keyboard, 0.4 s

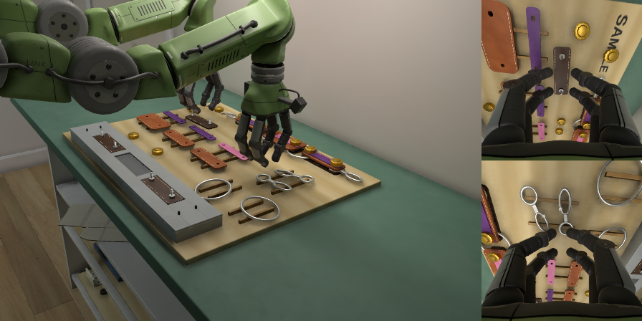R 52 377 815, 0 100 0, -73 0 -68, 14, tips 18 -15 146, 18 15 147, -18 15 147, -18 -15 146. L -95 384 1125, 0 100 0, 76 0 64, 27, tips 18 22 146, 18 -22 146, -18 -22 147, -18 22 147. Base. Camera 442, 1 43 90, 100 -2 0

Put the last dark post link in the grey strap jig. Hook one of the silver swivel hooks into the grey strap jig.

R> s1 L> a13 w19 B 0 -22 0.0
